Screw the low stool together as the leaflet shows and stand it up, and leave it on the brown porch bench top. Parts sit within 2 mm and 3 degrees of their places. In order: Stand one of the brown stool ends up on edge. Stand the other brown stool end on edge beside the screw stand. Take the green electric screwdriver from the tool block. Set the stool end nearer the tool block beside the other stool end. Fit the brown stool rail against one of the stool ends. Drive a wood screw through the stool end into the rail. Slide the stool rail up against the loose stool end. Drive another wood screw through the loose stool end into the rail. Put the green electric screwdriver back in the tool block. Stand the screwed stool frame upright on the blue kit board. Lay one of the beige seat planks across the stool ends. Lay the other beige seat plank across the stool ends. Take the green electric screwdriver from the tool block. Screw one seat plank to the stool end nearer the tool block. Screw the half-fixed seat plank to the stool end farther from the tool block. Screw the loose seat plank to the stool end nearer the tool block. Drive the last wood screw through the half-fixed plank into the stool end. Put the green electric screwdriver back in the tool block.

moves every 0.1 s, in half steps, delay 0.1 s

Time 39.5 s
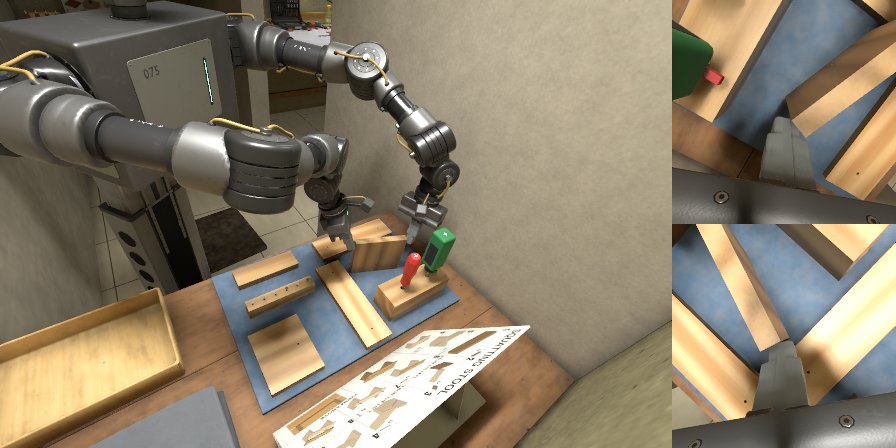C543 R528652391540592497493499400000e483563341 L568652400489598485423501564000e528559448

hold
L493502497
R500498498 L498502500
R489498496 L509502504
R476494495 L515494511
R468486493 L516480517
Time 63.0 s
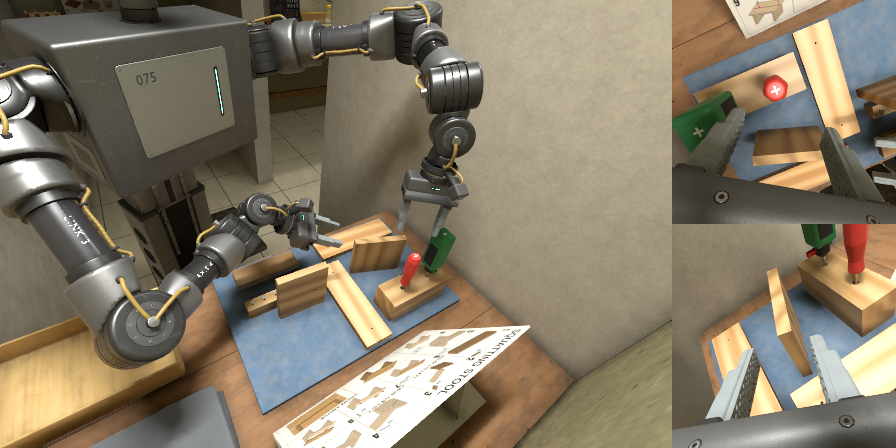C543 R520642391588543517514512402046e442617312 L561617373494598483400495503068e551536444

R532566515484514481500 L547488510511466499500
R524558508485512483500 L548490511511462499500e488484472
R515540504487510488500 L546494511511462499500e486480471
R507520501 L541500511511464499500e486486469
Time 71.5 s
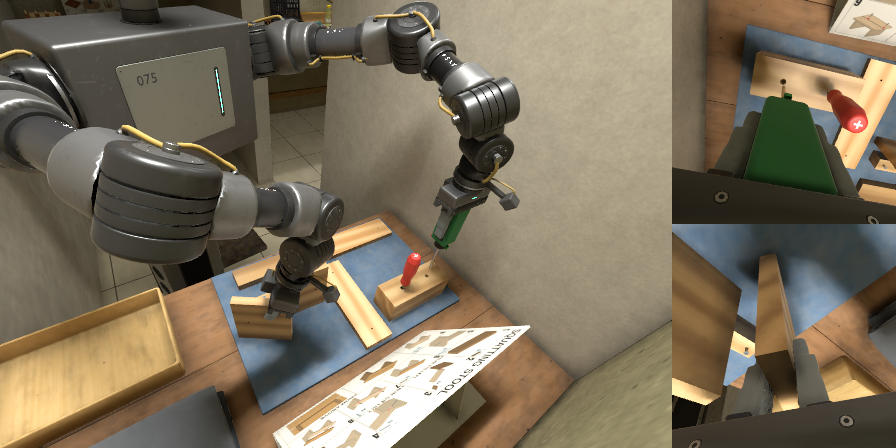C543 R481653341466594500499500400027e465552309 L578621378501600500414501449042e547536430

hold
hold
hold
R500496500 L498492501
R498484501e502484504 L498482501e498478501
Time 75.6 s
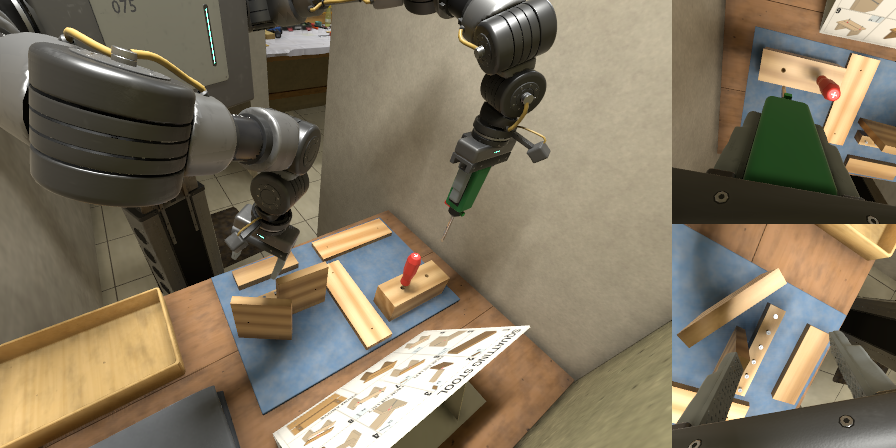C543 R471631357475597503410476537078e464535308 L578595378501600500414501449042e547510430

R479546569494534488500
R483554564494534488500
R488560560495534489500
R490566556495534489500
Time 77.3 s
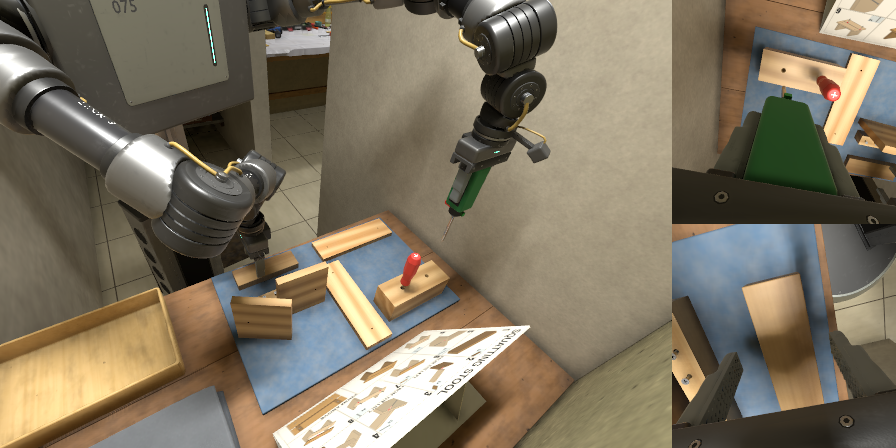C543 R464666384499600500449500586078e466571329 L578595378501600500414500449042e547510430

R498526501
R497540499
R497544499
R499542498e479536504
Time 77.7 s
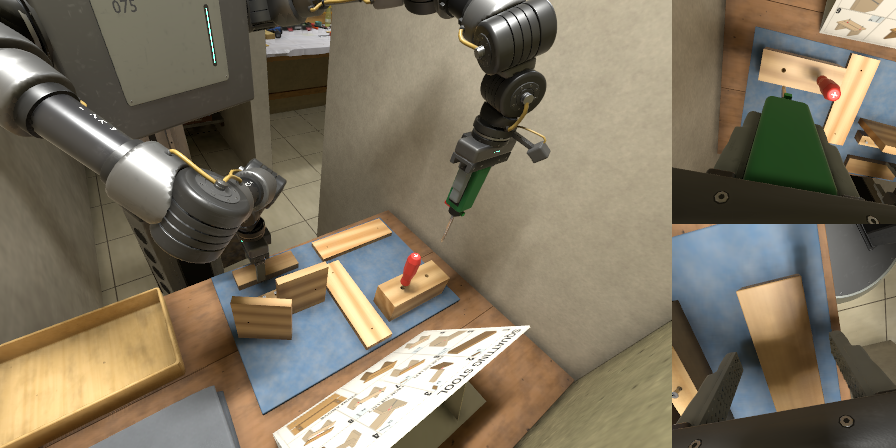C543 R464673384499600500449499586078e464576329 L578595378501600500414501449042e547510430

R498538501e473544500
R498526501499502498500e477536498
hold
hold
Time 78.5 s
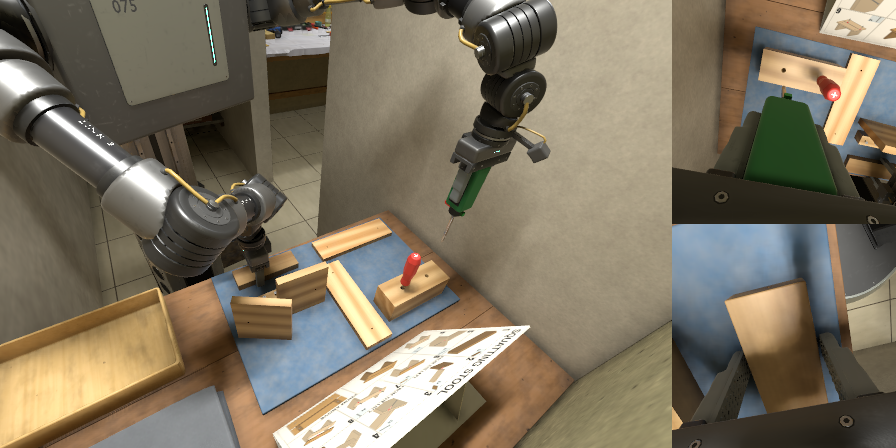C543 R464678384500600500450500586055e460582329 L578595378501600500414500449042e547510430

R500498500500500500490
R500498500500500500490
R498498501500500500490
R498486501
R498470501
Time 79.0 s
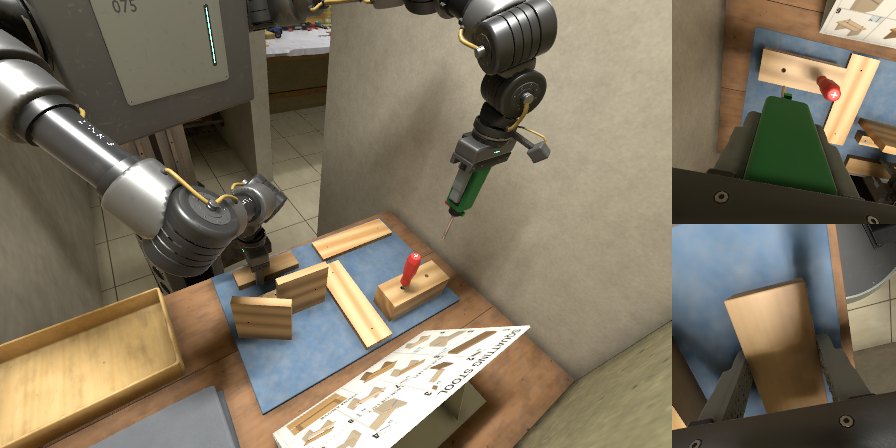C543 R464678384499600500450500586054e460582329 L578595378501600500414500449042e547510430

R495450498500496500500
R488434495500490500500
R476438492500480500500
R462456488500468500500
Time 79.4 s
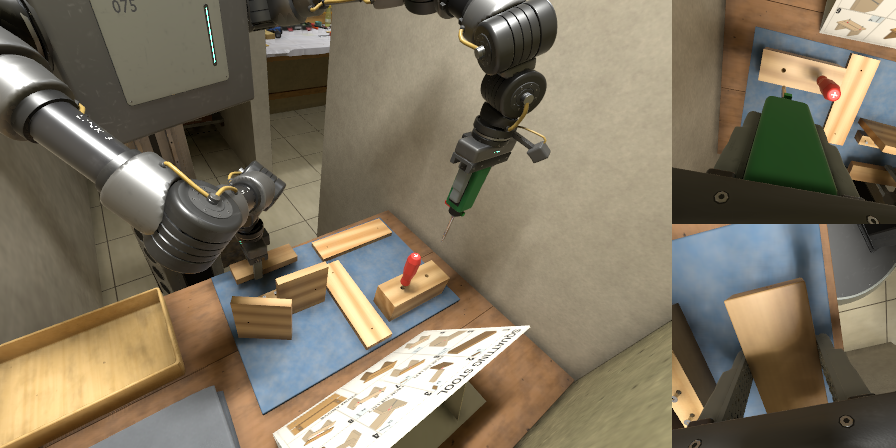C543 R462667383500600500446500584054e463575327 L578595378501600500414500449042e547510430

R457470486500464500500e512468489
R457476486500466500500e519460497
R467480488500472500500e518464500
R476486492501480502500e508480498
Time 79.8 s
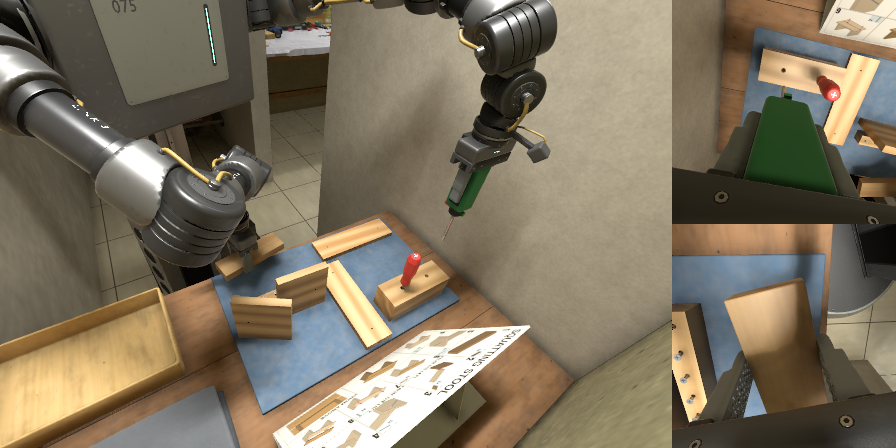C543 R454661380500600500428500569054e465569326 L578595378501600500414501449042e547510430

R487490496501476502500
R492496497500462500500
R497500499500438500500
R498500501500418500500e501498502
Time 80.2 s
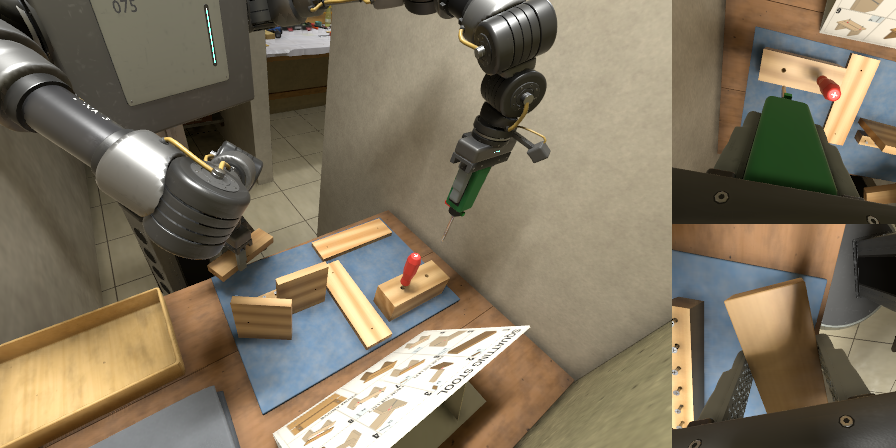C543 R452660379499600500414500551054e466567325 L578595378501600500414500449042e547510430

R501498502500404500500
R498498501502400499500
R500498500502400499500
R500498500502400499500
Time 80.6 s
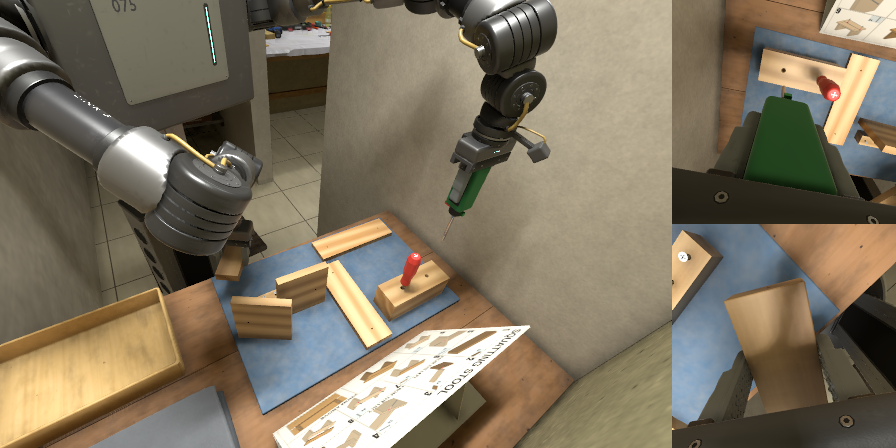C543 R452660380499600500401499486054e467566326 L578595378501600500414500449042e547510430

R500498500500400500500
R498500501500400500500
R498500501500400500500e500502500
R498498501502400499500e489516492
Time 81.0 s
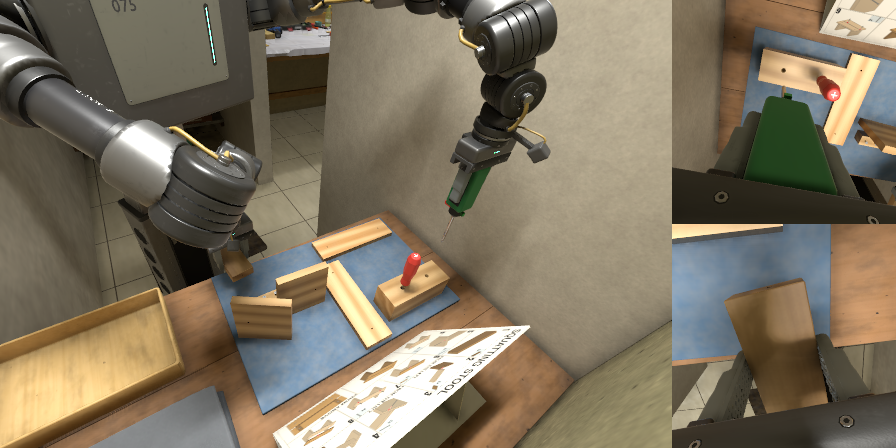C543 R452660380500600500433499425054e468565327 L578595378501600500414500449042e547510430

R498498501502398499500 L486500498502500499500
R499498498500400500500 L467504497504502498500
R500500500500400500500 L441512494508504498500
R498498501501398502500e496506496 L416518493511506499500
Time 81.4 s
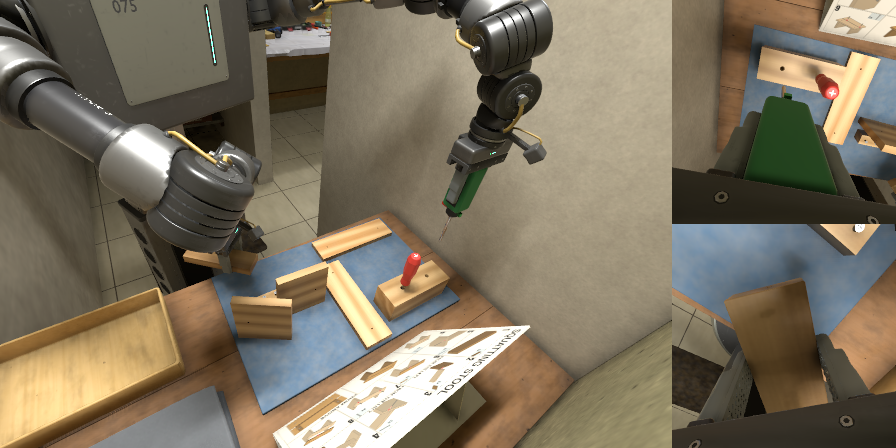C543 R452660379500600500498500400054e468565327 L574596378502600502414502450042e547509430

R498498501501398502500 L397524492512510501500e488492477
R499500498500400500500 L390526491513512503500e484492468
R499500498502414499500 L385526491513512503500e480496461
R497498499500434500500 L385530493513512503500
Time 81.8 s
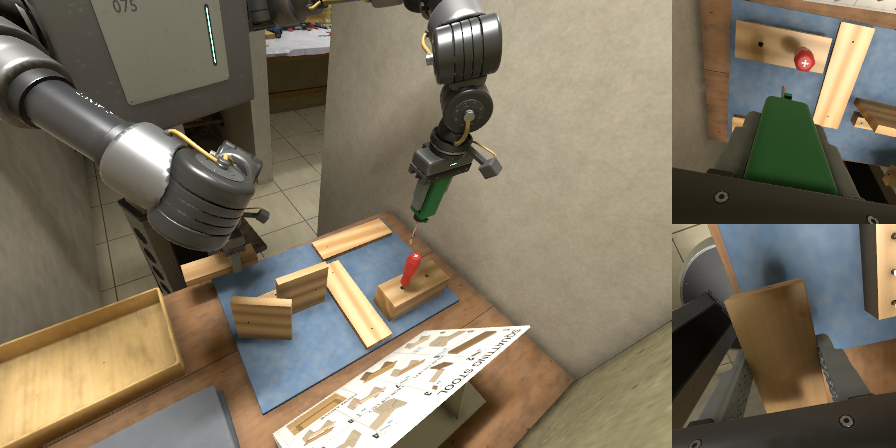C543 R452660380500600500564500423054e468565327 L554601376502599510410506456042e544509424

R495498491498458501500 L385532495511516504500
R494500474498478501500 L387532494509518504500e476512452
R488500450496486500500 L386532492506520504500e468504446
R482500429494484501500 L386532488504520503500e467504447
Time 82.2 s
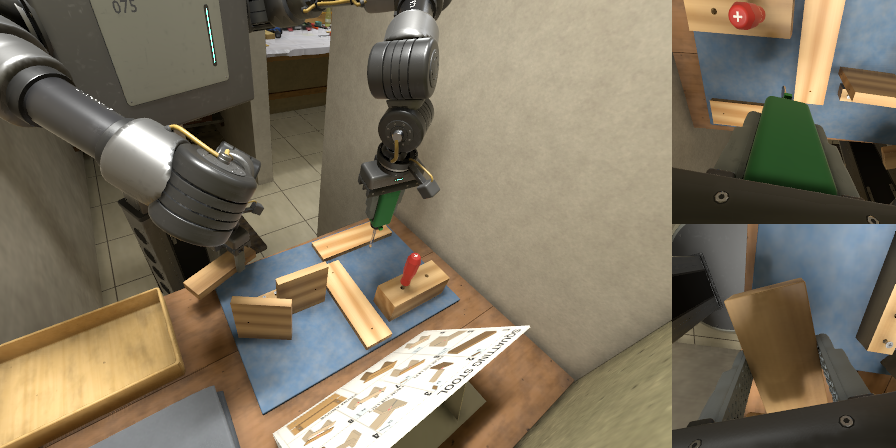C543 R451660376499600499582500443054e467563323 L531608375501599517406507467042e539511415

R478496412494478501500e465494426 L386532484500522504500e470514450
R477494402494474501500e441502402 L385532480496522504500e468522454
R482492397496470500500 L388528474491522505500e467524452
R488494396498468501500e415492389 L389526471489520505500e461526450
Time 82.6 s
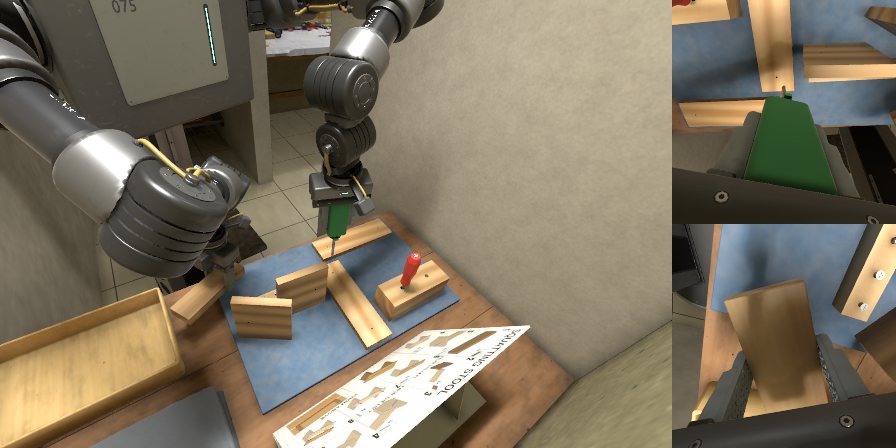C543 R447659358500600495590498457054e457562306 L508615371502599515402505482042e532515404

R494494395501468502500e400488387 L387526467487520505500
R500498393504466503500e395480394 L387524463486518503500e456538444
R506506396505466502500e402470413 L393524462486516503500
R512514400505466502500 L404524466487514502500
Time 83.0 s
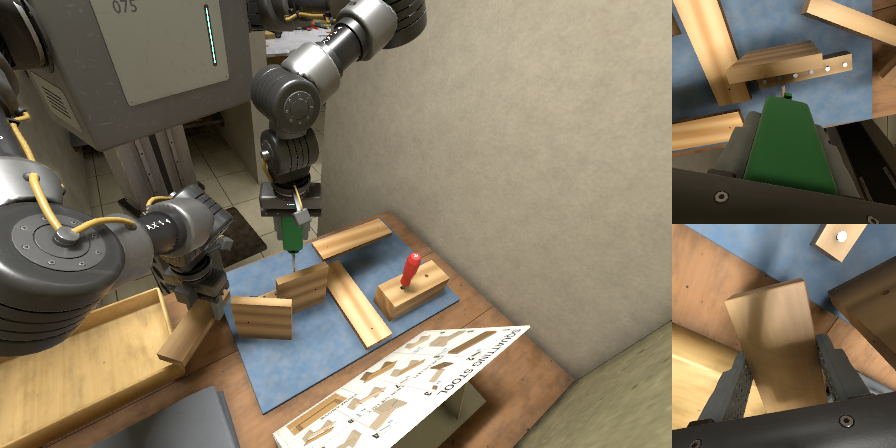C543 R446659337500600496598500479054e437558285 L486621364501600506400501495042e523522393

R525516420504472500500 L435528477490510503500
R539512444504478500500 L465534489494506501500
R544506476502488499500 L492526497
R541500497500494500500
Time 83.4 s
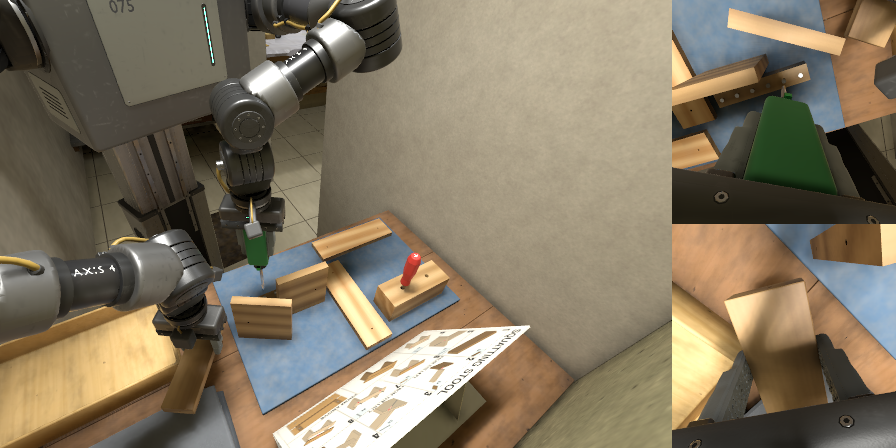C543 R452662322499600500600501497054e429555279 L474628359501600500400501501042e517528388

R528498506
hold
hold
hold
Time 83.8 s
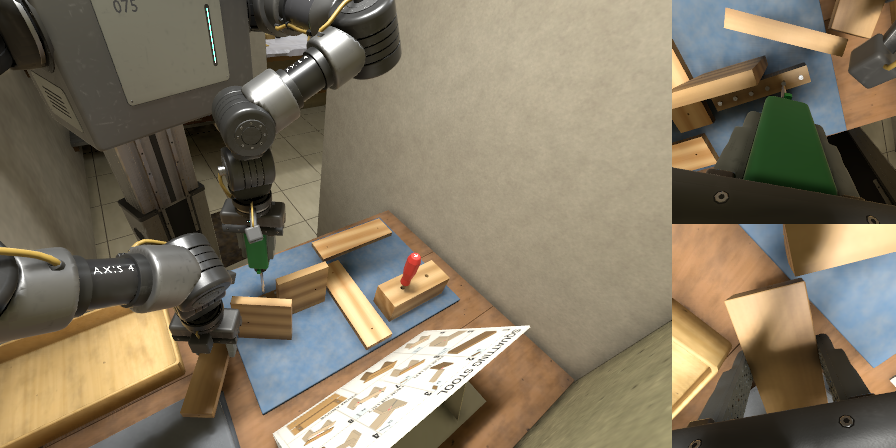C543 R457662322499600500600501498054e431555280 L474628359500600500400500501042e517528388

hold
hold
hold
R502500504 L502498504
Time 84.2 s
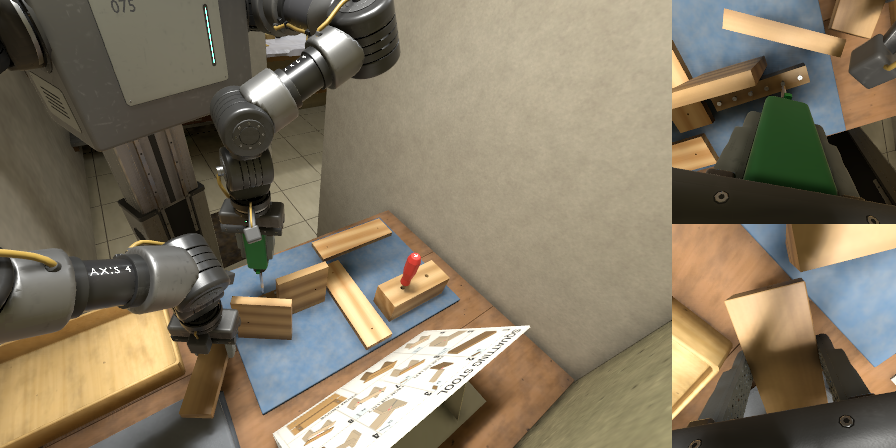C543 R456662322499600500600501498054e431555280 L474628359500600500400500501042e517528388

hold
L501500502
R500498500
hold
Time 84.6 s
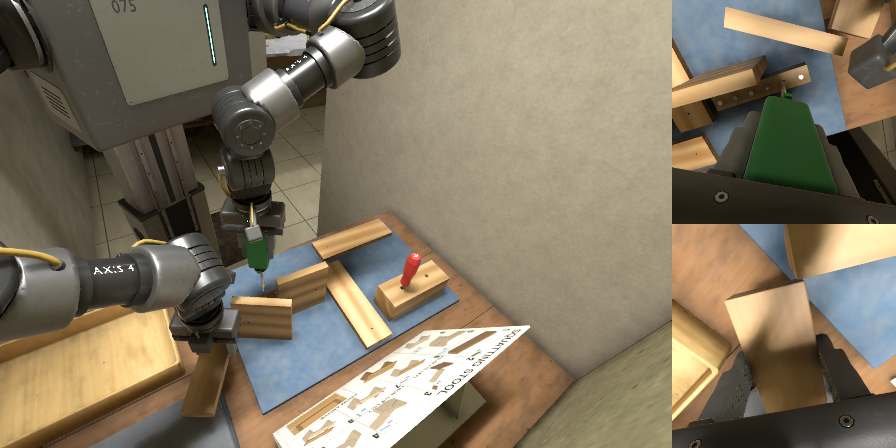C543 R457662322499600500600501498054e432555281 L474628360500600500400500501042e518528388

hold
R500498500 L501506502
L499516503
L499522503
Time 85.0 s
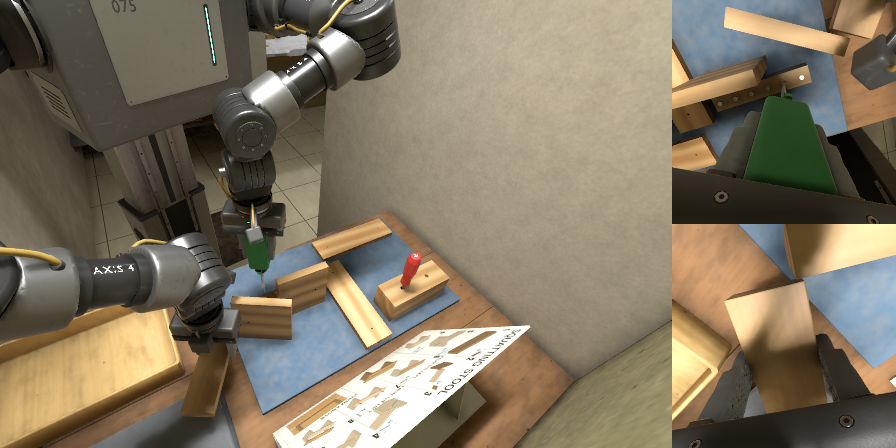C543 R457662322499600500600501498054e432555281 L474630360500600500400500501042e518530388

L499522503
L500516500
L500512500
hold
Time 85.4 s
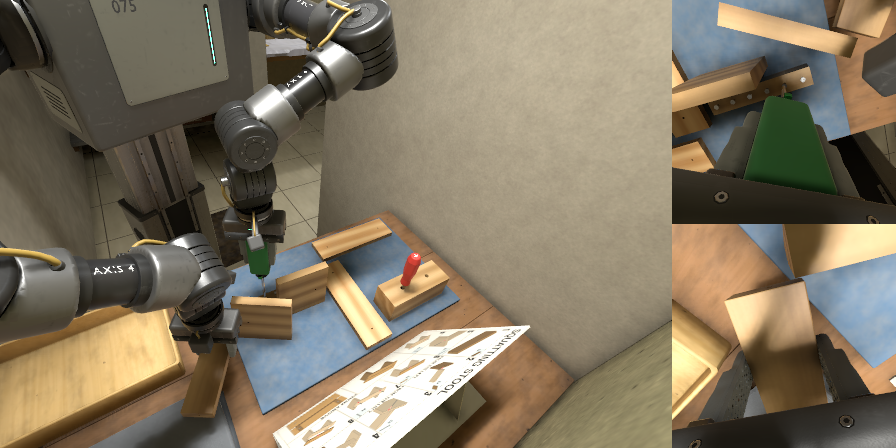C543 R457662322499600500600501498054e432555281 L474634360500600500400500501042e517533388

hold
hold
hold
hold
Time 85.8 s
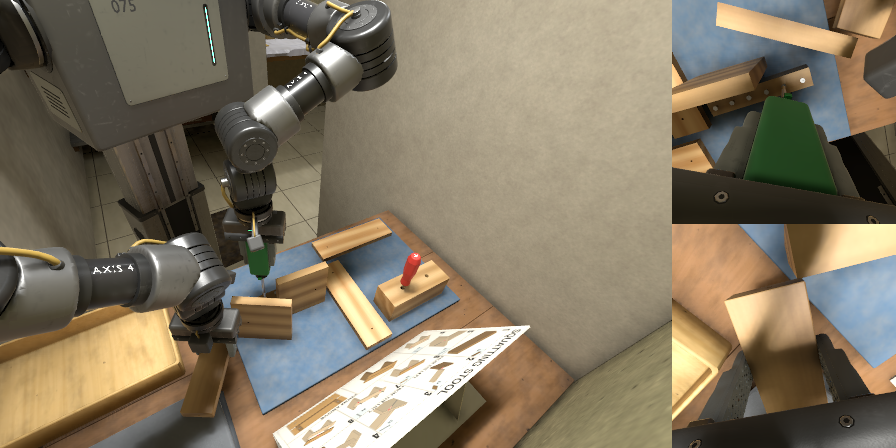C543 R457662322499600500600501498054e432555281 L474634360500600500400500501042e517533388

hold
hold
hold
L500486500
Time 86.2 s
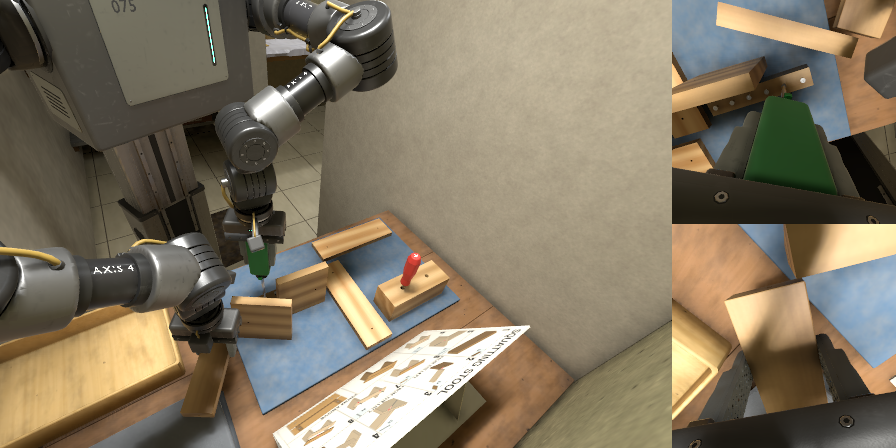C543 R457662322500600500600500498054e432555281 L474634360500600500400500501042e517533388

L500472500
L500458500
L497454504
L494452510494502505500
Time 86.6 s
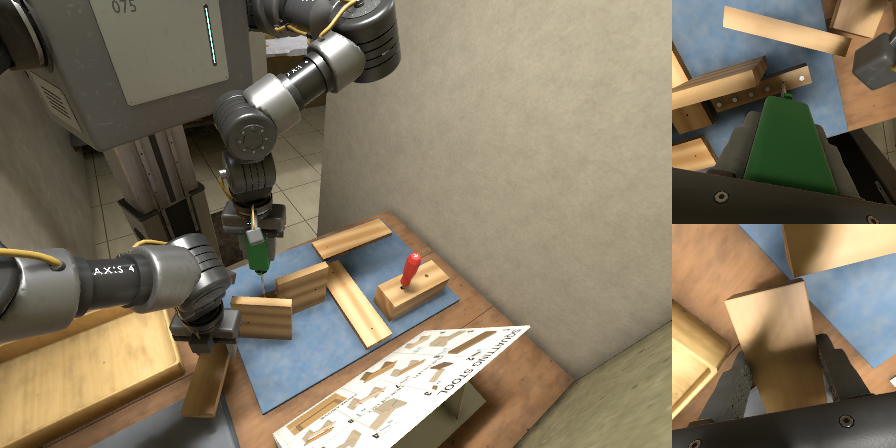C543 R457662322499600500600501498054e432555281 L474628360500600500400500501042e518528389

L489456514483506511500
L488470522477510516500
L486486530471512519500
L485496532468510521500
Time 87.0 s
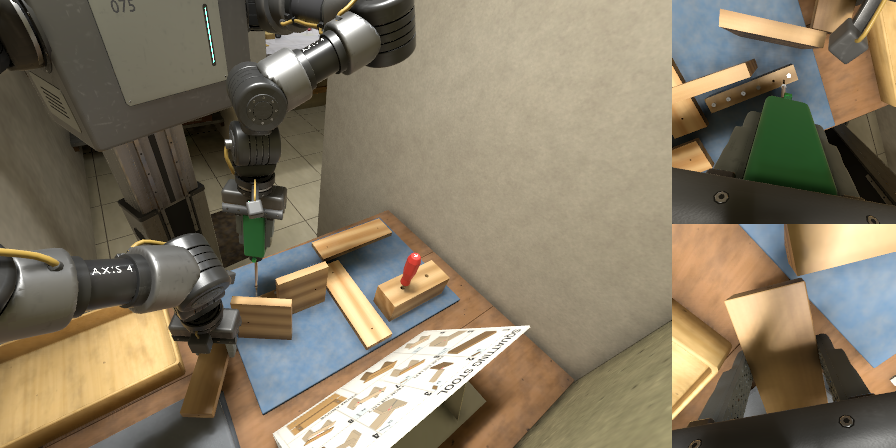C543 R457662322500600500600500498054e432555281 L472622364490598485401492508042e528526398

L482500531468510521500
L483506529468508521500
L485514528466506522500e565582597
L487520527465504520500
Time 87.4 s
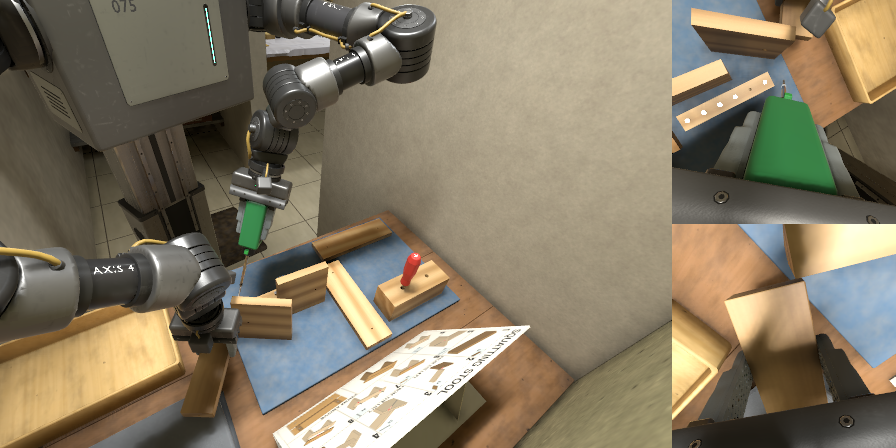C543 R457662322500600500600500498054e432555280 L469623369475590464403480517042e541539414

L488524529465502520500
L488530529463498519500
L488536529463496519500
L489542528463494516500
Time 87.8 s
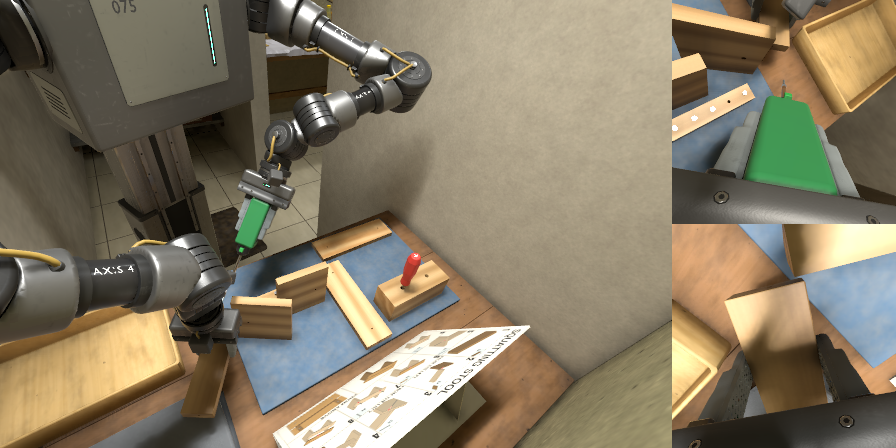C543 R457662322499600500600501498054e432555280 L466629375465574443406473522042e547568444

L491546527462492513500
L491548527462490510500
L494550528461488506500
L496550527460484505500e415572619
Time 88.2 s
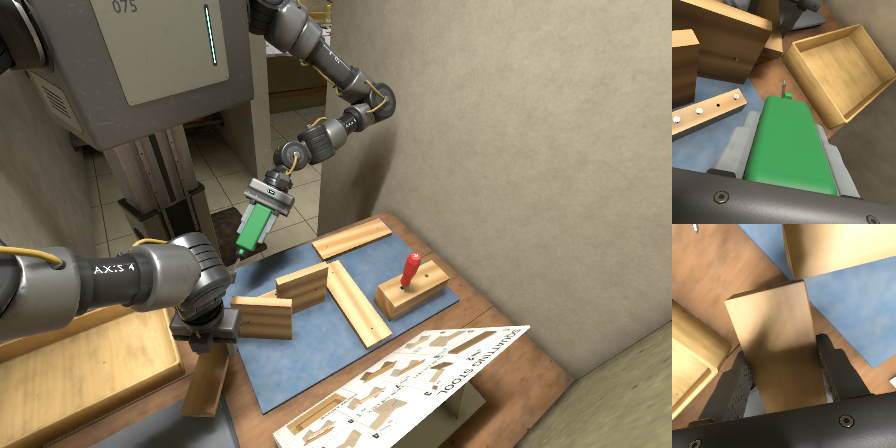C543 R457662322499600500600501498054e432555280 L464639380464555425407472524042e534592479

L498552528461482502500
L501548529462482497500
L504548529463482494500
L505544529464482491500
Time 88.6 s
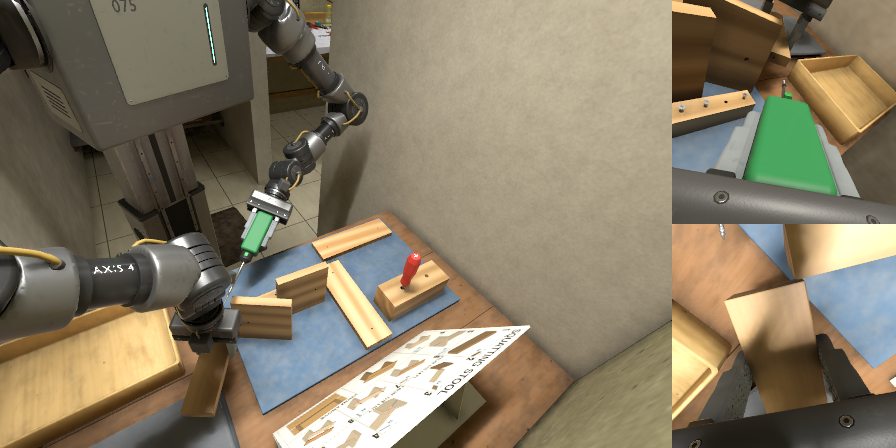C543 R457662322499600500600501498054e432555281 L465649386475533409404478519042e518602495

L510542529465482489500
L514538529466480486500
L519536529467480483500
L519530524471482483500
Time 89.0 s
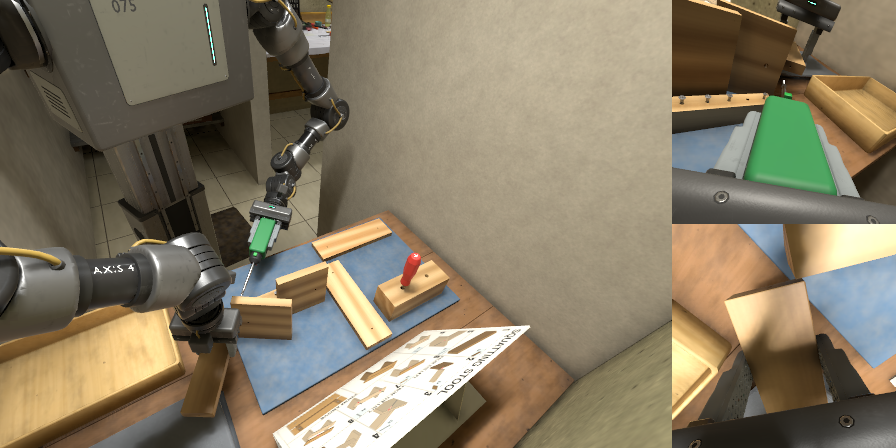C543 R457662322499600500600501498054e432555281 L468657392490513401401491509042e505609500

L515526517477484485500
L510516502483488488500
L506508486490492494500
L501502484
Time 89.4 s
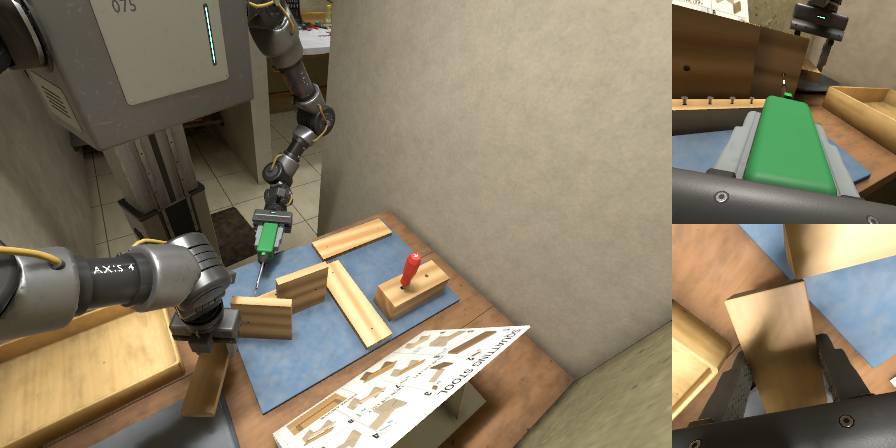C543 R457662322499600500600501498054e432555281 L471661393499501400400500501042e496614498

hold
hold
L500498500
hold
hold
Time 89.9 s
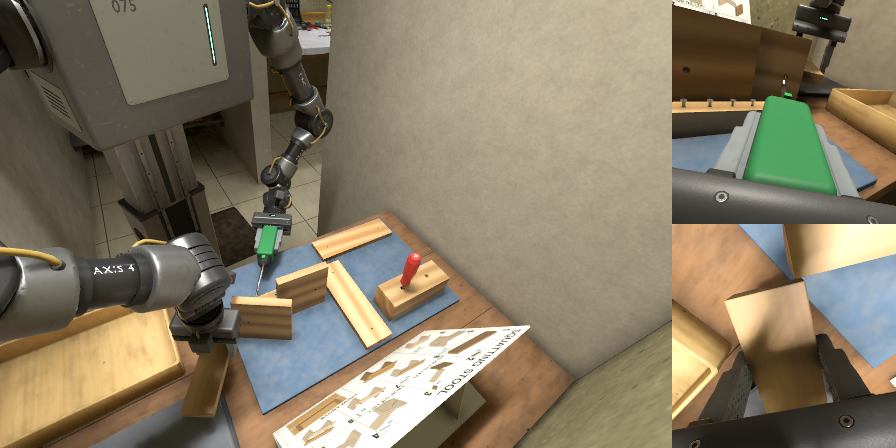C543 R457662322499600500600501498054e432555281 L471661392499501400400500501042e496615498

hold
L499500498
hold
hold
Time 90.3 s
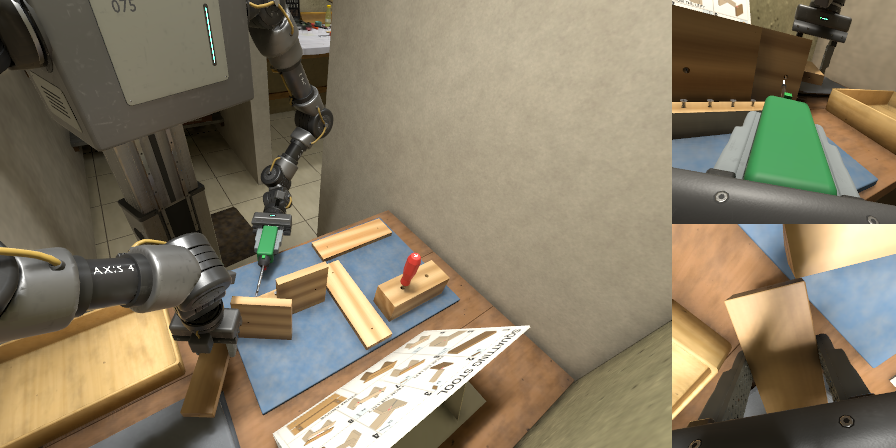C543 R457662322499600500600501498054e432555281 L471662392499501400400500501042e496615497

L498498501
hold
hold
R514498502 L499498494
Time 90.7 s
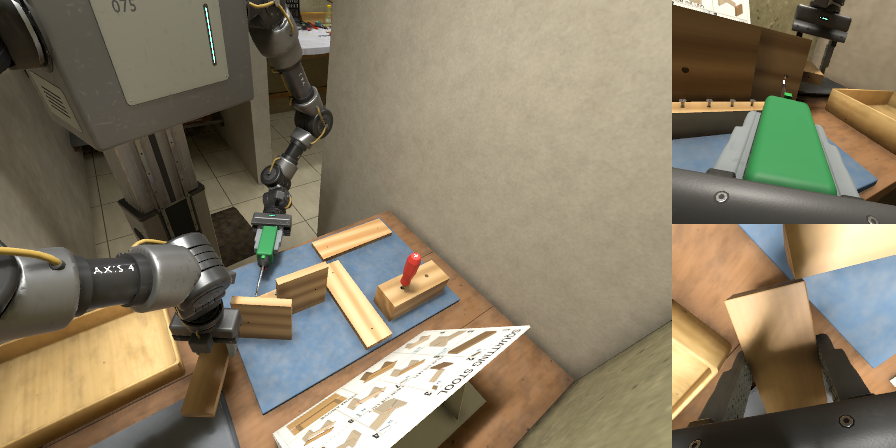C543 R457662322499600500600501498054e432555281 L470662392499501400400500501042e496615497

R531500500 L499498485
R545500500 L499498480
R548500502 L500498482
R543498505 L499498489
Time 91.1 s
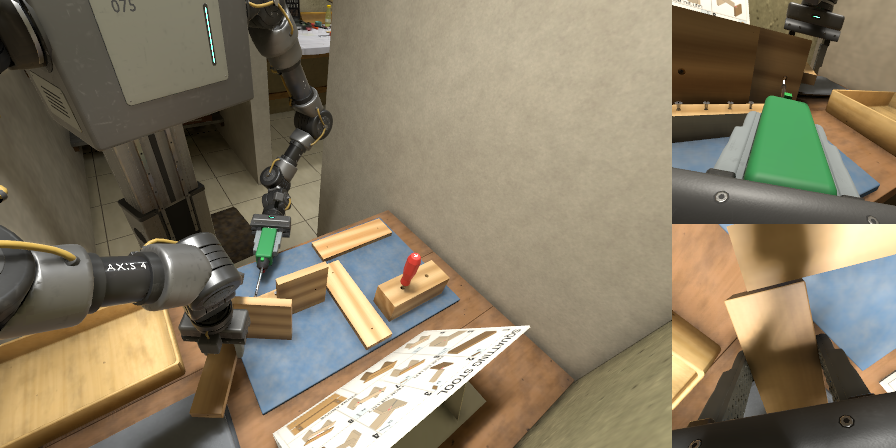C543 R463663322499600500600501498054e436555283 L470661389499501400400500501042e495616495

R531500509
R514500506
hold
hold
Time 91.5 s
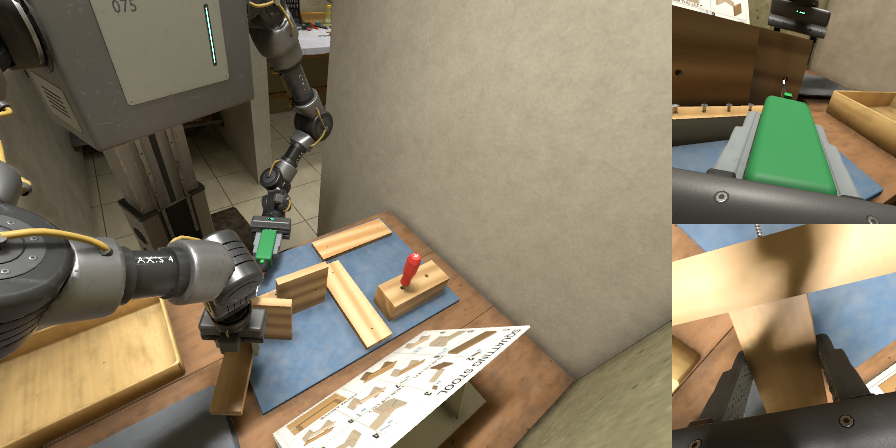C543 R469663324499600500600501498054e439555286 L470661388499501400400500501042e496616495

hold
hold
hold
hold
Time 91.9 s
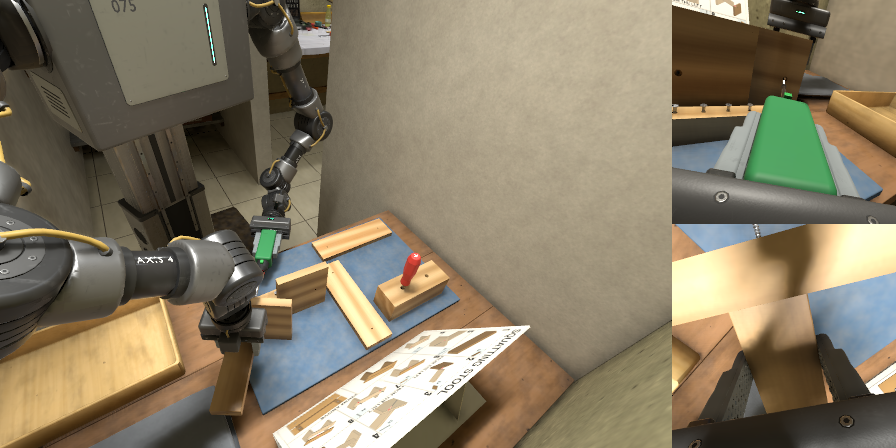C543 R469663323499600500600501498054e439555285 L470661388499501400400500501042e495616495

hold
L497498499
R500500500 L495496498
L496496496
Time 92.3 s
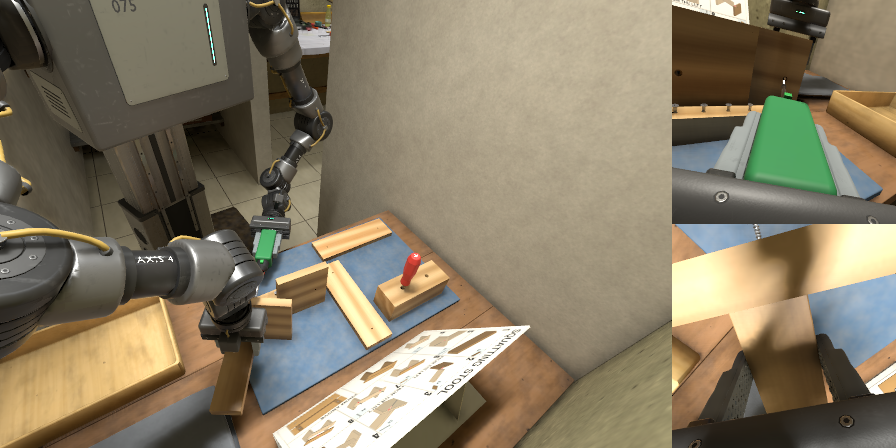C543 R469663323499600500600501498054e439556285 L470661388499501400400500501042e495616495

R498500501 L497496495
R499500503 L500498491497500499500
R499500503 L500498491
L501498488
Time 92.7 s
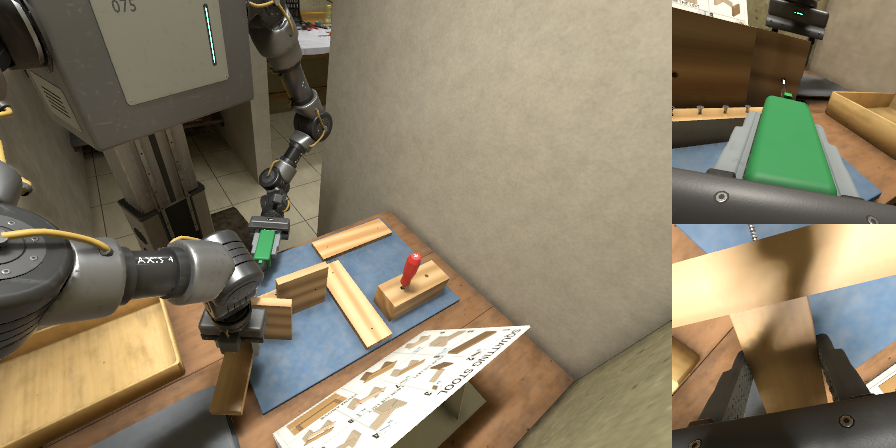C543 R469663324499600500600501498054e439556286 L470661386499500400400501501042e495616493

L500498487
R499498503 L499500485
L499500485
L499498489
